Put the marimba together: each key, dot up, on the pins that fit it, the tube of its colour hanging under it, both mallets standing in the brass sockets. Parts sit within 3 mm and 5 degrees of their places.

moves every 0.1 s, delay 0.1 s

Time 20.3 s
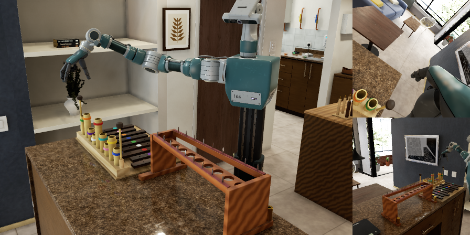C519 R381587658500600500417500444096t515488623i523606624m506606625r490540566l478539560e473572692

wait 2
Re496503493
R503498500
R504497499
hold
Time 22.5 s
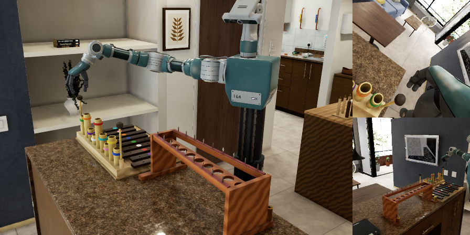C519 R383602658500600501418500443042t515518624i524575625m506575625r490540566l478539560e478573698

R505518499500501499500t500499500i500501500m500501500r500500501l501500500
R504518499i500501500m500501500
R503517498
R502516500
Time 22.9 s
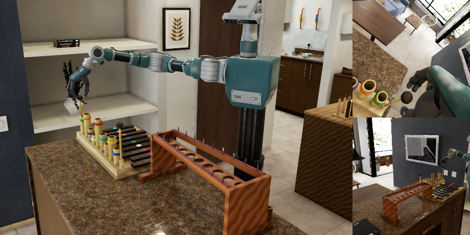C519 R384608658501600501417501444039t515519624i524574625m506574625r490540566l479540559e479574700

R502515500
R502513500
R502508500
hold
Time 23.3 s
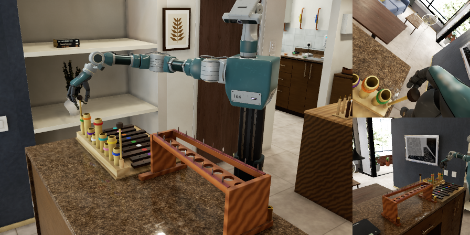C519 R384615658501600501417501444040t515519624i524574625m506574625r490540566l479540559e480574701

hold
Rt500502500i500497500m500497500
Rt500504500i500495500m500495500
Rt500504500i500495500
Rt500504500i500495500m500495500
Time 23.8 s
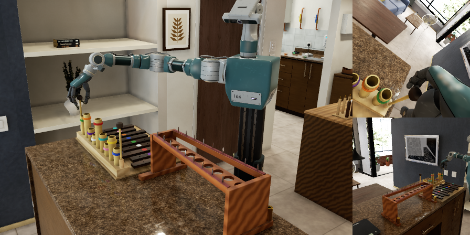C519 R384616658501600501417501444038t515520624i524573625m506573625r490540566l479540559e480574701

Rt500503500i500495500m500495500
Rt500503500i500495500m500495500
Rt500503500i500495500m500495500
Rt500504500i500495500m500495500
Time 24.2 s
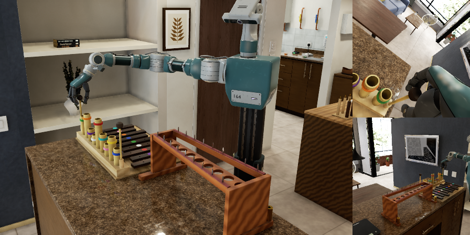C519 R384616658501600501417501444026t515525624i524565625m506566625r490540566l479540559e480574701

Ri500495500m500495500
Rt500504500i500495500m500495500
Rt500504500i500495500m500495500
Rt500504500
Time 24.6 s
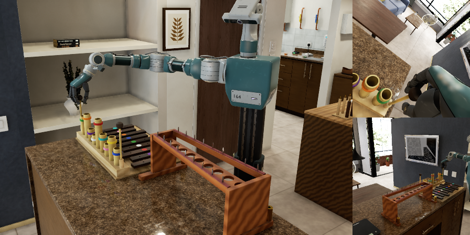C519 R384616658501600501417501444016t515528624i524559626m506560625r490540566l479540559e480574701

Rt500504500
Rt500504500
Rt500504500
Rt500504500
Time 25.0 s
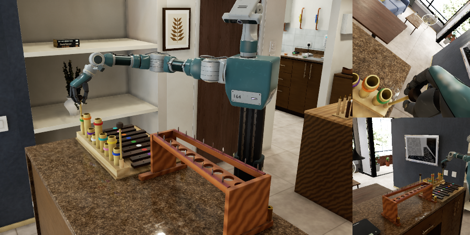C519 R384616658501600501417501444008t515533624i524556626m506556625r490540566l479540559e480574701

Rt500503499i499498499m500498499r500500499
Rt500504499i499496499m500496499r500500497l500500498
R502497499
R502488499r500500497l500500497
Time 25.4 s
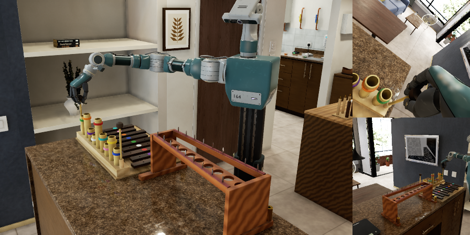C519 R384616658501600501417501444003t516537624i523555625m506555625r490540565l479540559e480574701

R502478499t500504499r500500497
R502469500r500500497l500500498
R502466500l500501498
R502465500
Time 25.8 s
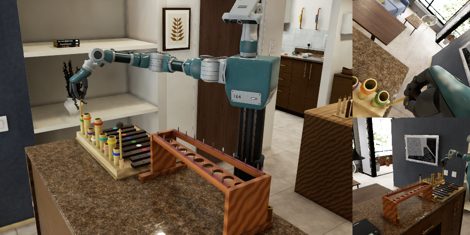C519 R384608658500600501417501444002t516537624i523554625m507554625r490540561l479540556e480573700

R504466500t500503499r500501499
R511473505e498502499
R519481511e507504508
R522489514e512505512
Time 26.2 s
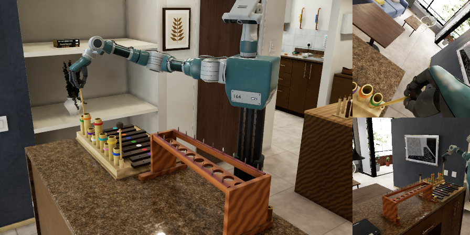C519 R385595658500600501417501444001t516537624i523553625m507554625r490541560l478541554e478573699

R520495513
R513500508
hold
hold
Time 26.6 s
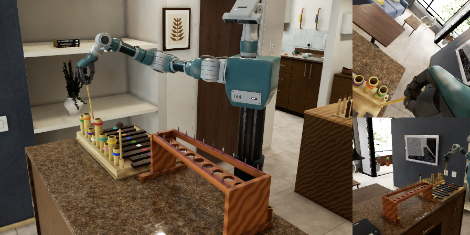C519 R392593664500600501417500444001t516537624i523553625m507554625r490541560l478541554e483575704

R501499498
hold
hold
hold
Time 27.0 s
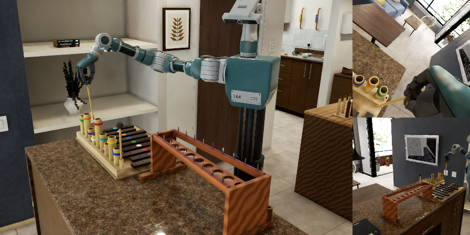C519 R392593663500600501417501444001t516537624i523553625m507554625r490541560l478541554e483575704

R510499501501496502500
R520499503502493504500
R530498506502489506500
R535498506503487507500
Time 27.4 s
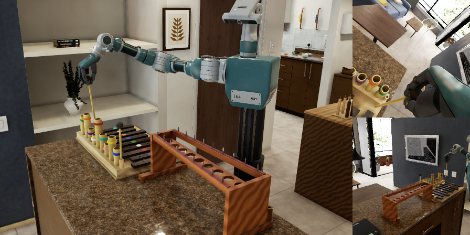C519 R395593664498600502420499440001t516537624i523553625m507554625r490541560l478541554e486575707

R539498502503485507500
R541499495502483505500
R542499485501481503500e518513511
R543499476501479502500e513513507
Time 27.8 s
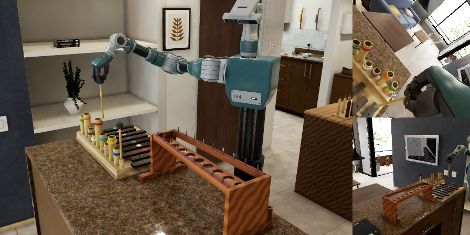C519 R410592665487599504434495425001t516537624i523553625m507554625r490541560l478541554e497579716

R544500469501478501500e508509504
R545500466500477500500e505508502
R546499464500477499500e500507499
R545499464500477499500
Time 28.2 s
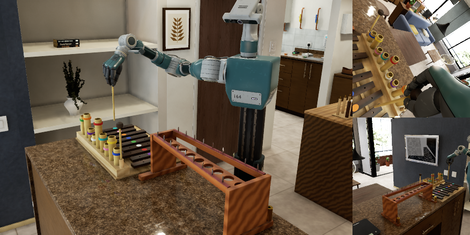C519 R428592654484599501460494408001t516537624i523553625m507554625r490541560l478541554e502583718

R545500464500477499500t499502499i500499500
R545500464500477499500
R545499464500477499500e491503494
R545499464500477499500m499498499e488503492
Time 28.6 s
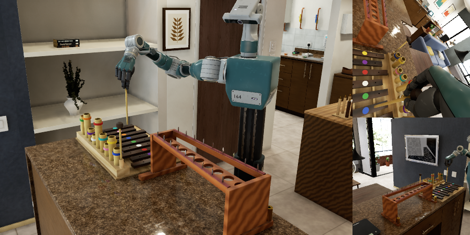C519 R446592640484599497491495401001t515537623i523553625m507554625r490541560l478541554e501585718

R545499463499477499500t499503500e487501492
R545500463500477499500e483499489
R546499464500477499500m500498499r499501499l500500499
R545499464500477499500
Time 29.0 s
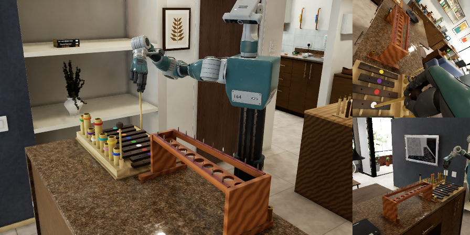C519 R465592626487599492523495403001t515538624i523553625m506554625r490541560l478541554e496585714

R545500464500477499500t500501500
R545500464500477499500m500499500r500499501l501499501
R545499465499477500500t501500500r500499502l501499502
R544499465499478500500r500499503l501499503
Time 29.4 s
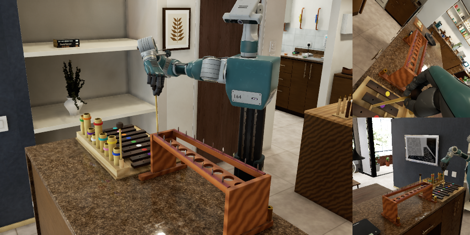C519 R483592611491599489553495416001t514537624i523553625m506554625r490542559l478540554e486581706

R542499465500479499500r500500503
R538500465500480499500t499500500l500500502
R532500466500481500500r500500502
R528500466500482500500l500500501
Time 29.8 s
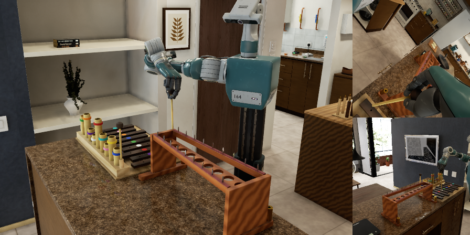C519 R498592599494599487574495433002t515537624i523553625m506553625r490541563l479539557e473574691

R524501467500484499500
R520505469499486499500t501500500
R514511479499490500500r500500501l501500501
R508515490
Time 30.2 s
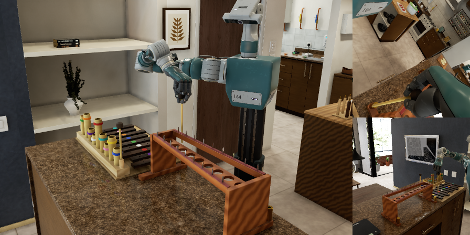C519 R509593583499599486589495455002t515536624i523553625m506553625r490541564l478539558e464569672

R504512499499498500500e502498502
Re502497504
hold
hold
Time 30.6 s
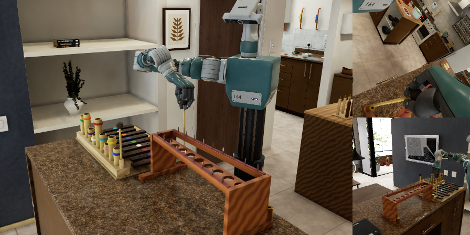C519 R511598581499599485592495460002t515536625i523553625m506553625r490541565l479539559e463568670

hold
hold
R501500500
hold
hold
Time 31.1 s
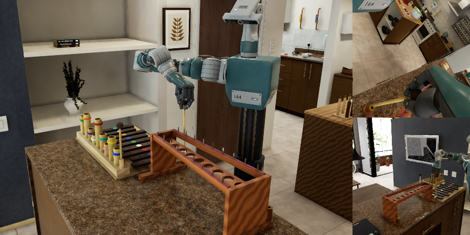C519 R511598581499599485591494460002t515536625i523553625m506553625r490541565l479539559e463568670

hold
R501503499
R501506499
R500507498
R500506498
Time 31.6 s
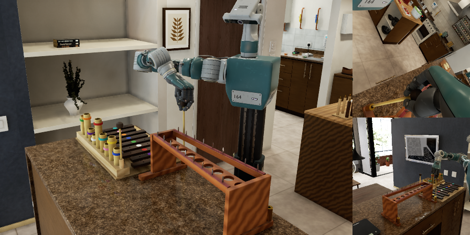C519 R511600580499599485591494460002t515536625i523553625m506553625r490541565l479539559e463568669

R501504499
hold
hold
hold
R502500500
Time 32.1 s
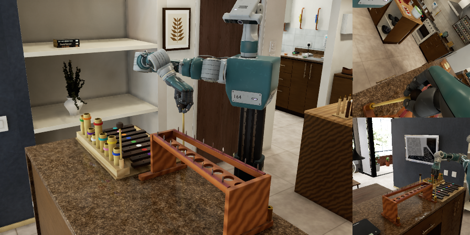C519 R510601580499599485591494460002t515536625i523553625m506553625r490541565l479539559e463568669

R502501500
R502503500
R502504500
R501506500
R501507501
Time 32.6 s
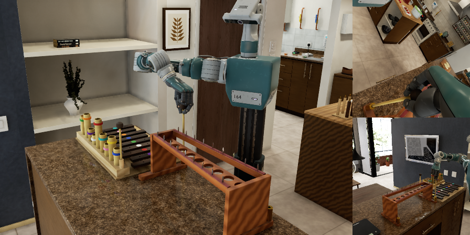C519 R510602579499599485591494460002t515536625i523553625m506553625r490541565l479539559e463569669

R502505501
hold
R502500500
hold
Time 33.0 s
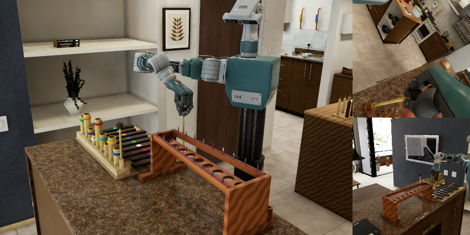C519 R510604579499599485591494460002t515536625i523553625m506553625r490541565l479539559e463569670

R502501501
R503506502
R504512504m501500500
R504516505i500501500m500501500
R503517505i500504500m500504500r500499501l500500501
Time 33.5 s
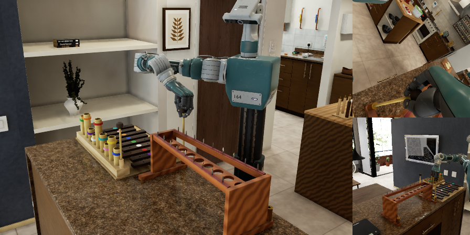C519 R511607580500599485591494460002t515536625i523553625m506553625r490541565l479539559e464570671

R503516504t500499500i500505500m500505500
R503513503
R503507502t500494500i500508500m500507500
Rt500489500i500512500m500512500
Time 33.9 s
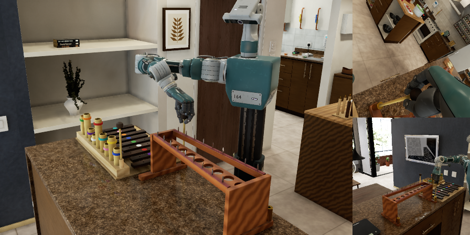C519 R511613582500599485591494460007t515535625i523557625m506558625r490540566l479539559e464571673

Rt500484500i500516500m500516500
Rt500487500i500513500m500513500
hold
hold
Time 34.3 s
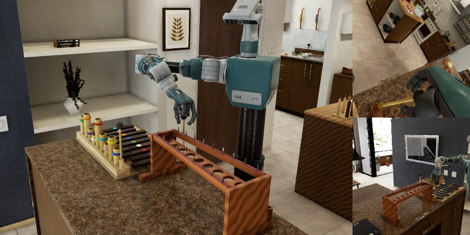C519 R512614582500599485591494460038t515521625i523573625m506574625r490540566l479539560e464571673

hold
hold
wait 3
R502489500503500500500
R502477500505500500500
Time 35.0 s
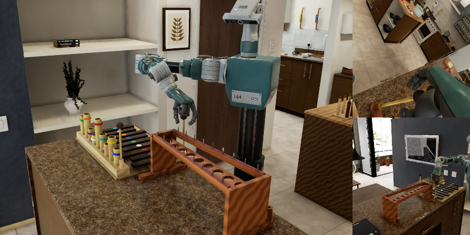C519 R511614582500599485591494460044t515518625i523576625m506576625r490540566l479539560e464571673

R502465499507500500500
R500460498509501500500t500502500i500498500m500498500
R489462494509505499500t500505499i500499500
R476469490507511499500t500501500i500499500
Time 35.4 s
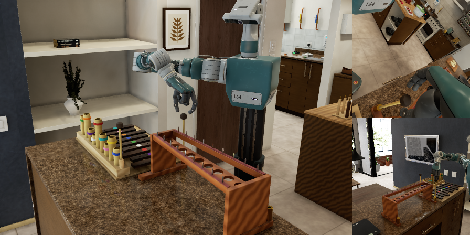C519 R511600581500600496591499458042t515518625i523575625m506575625r490540566l479539560e463568667

R462481487504516500500
R455491486501520500500
R452496485500521500500
R453496484500521501500
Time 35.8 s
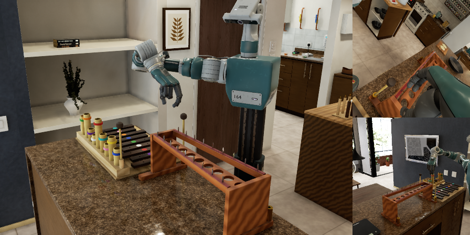C519 R494593576501600501578500438040t515519625i523575625m506574625r490540566l479539560e462567665

R453496483500521501500e501496502
R453496483499522501500e500497499
R452496484499522501500e499499496
R452497484500521501500e499497494
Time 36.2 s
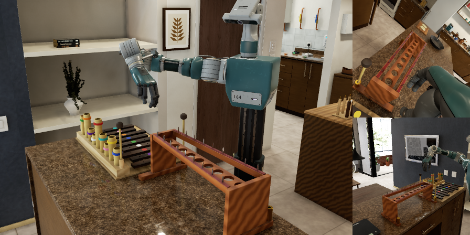C519 R476591570501600501559500420041t515519625i523575625m506574625r490540566l479539560e462566665

R453497484500521501500e498497490
R455499484499520501500e498498489
R465511488499516501500
R475522492500512502500
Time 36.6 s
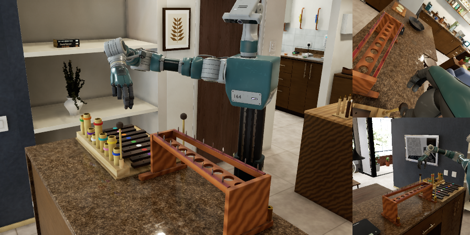C519 R456591563501600501533500406041t515519625i523575625m506574625r490540566l479539560e462565661

R488525496
R497521499500502501500
R502512500
hold
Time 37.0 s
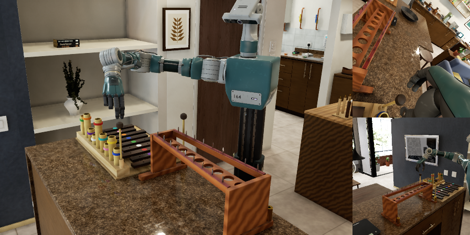C519 R449600560500600501523501403041t515519625i523575625m506574625r490540566l479539560e461567661

hold
hold
R502508500
R502516500
R502521501
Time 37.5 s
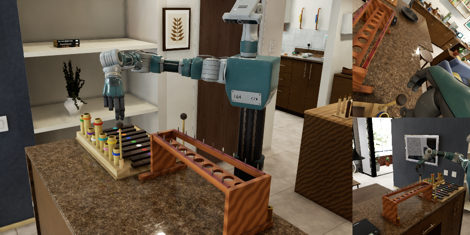C519 R449602560500600500523500403041t515519625i523575625m506574625r490540566l479539560e461567661

R502519501
R502519500
R502517500
R502516501
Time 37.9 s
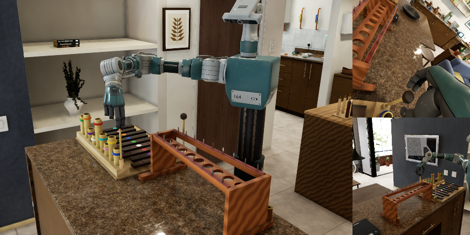C519 R449610560500600500523500403041t515519625i523575625m506574625r490540566l479539560e461569662

R502514501
R502509501
hold
hold
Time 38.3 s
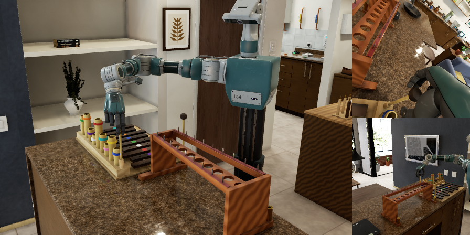C519 R449616560500600501523501403041t515519625i523575625m506574625r490540566l479539560e461571662

Rt500503500i500498500m500498500
Rt500505500i500496500m500496500
Rt500505500m500496500
Rt500505500i500496500m500496500
Rt500505500i500496500m500496500
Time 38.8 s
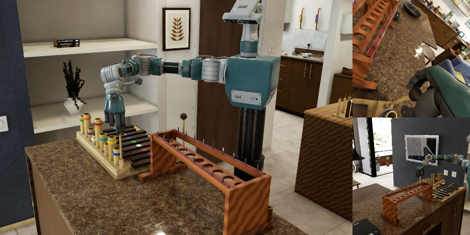C519 R449616560500600500523500403033t515523625i523572625m506571625r490540566l479539560e461571662

Rt500505500i500496500m500496500
Rt500505500i500496500m500496500
Rt500505500i500496500m500496500
Rt500505500i500496500m500496500
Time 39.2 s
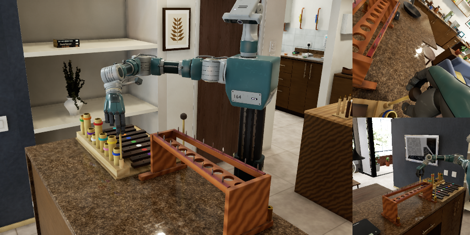C519 R449616560500600500523500403023t515529625i523567625m506566625r490540566l479539560e461571662

Rt500505500i500496500m500496500
Rt500505500i500496500m500496500
Rt500505500i500496500m500496500
Ri500496500m500496500
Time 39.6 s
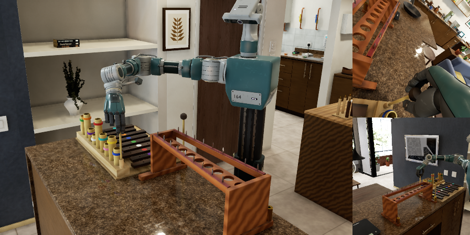C519 R449616560500600500523500403012t515535625i523562625m506561625r490540566l479539560e461571662

Ri500496500m500496500
Rt500502499i500499500m500499500
Rt500506498i500498499m500498499r500501498l500500498
R501498500t500507498r500500497
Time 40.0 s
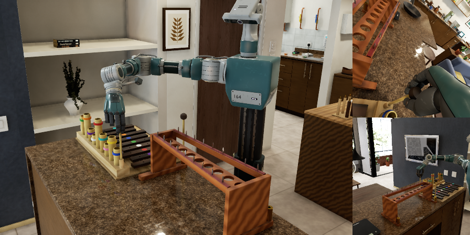C519 R449616560500600500523500403005t516538625i523558625m506557625r490540566l479539560e461571662

R502490500m500498499l501500497
R502480500t500503499r500500497
R502472501r500500497l501501498
R502469501l500500498e500492497
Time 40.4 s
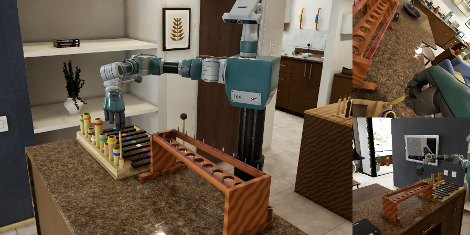C519 R449613560500600500523500403001t516541624i524558625m506557625r490540563l479539557e461570662

R502469501r500501498l500500498e500491497
R502469500e500492496
R502474500500500500500e500495497
R502479500e500495497
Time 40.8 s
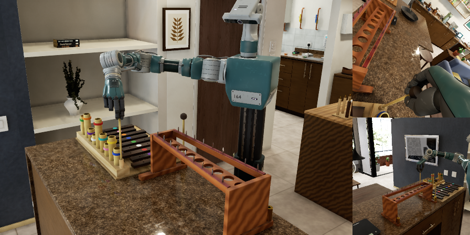C519 R449600560500600500523500403001t516541623i524558625m506557625r490541560l479540554e461567661

R502488501i499498500r500501499l500501499
hold
hold
hold
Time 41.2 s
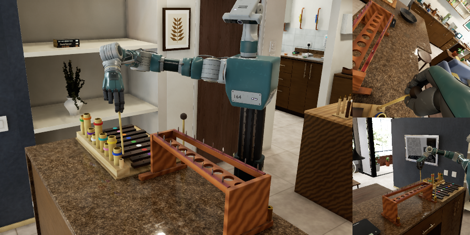C519 R449595560500600500523500403001t516541623i523558625m506556624r490542559l478540553e461565660

R504487502
R507473503499500501500
R510456505498500502500
R513446507497500502500
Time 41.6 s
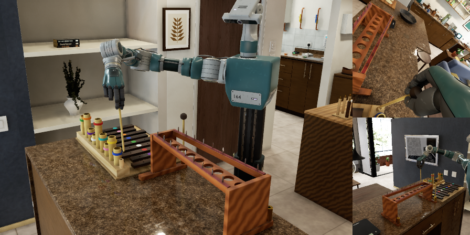C519 R450590561500600500523500403001t516541623i523558625m506556624r490542559l478541553e461564660

R518439505497500502500
R525441499498500502500e501482488
R538455488499500501500e502478484
R550471477499500501500
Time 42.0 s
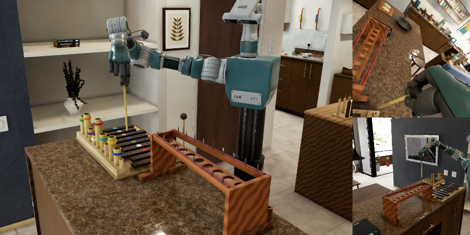C519 R456567562497600496523496403001t516541623i523558625m506556624r490542559l478541553e462559657

R557486470
R559494466
R559498466
R559499466e506483466
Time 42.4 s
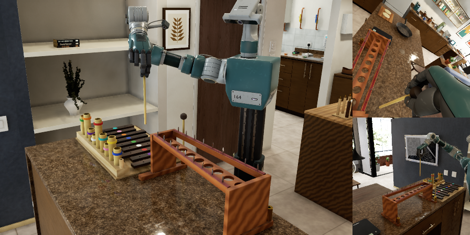C519 R477559551496600495523496403001t515541623i523558625m506556624r490542559l478541553e463551647

R559499467e508482465
R559499466e511482462
R560499466e514483460
R559498466499499500500e518483458
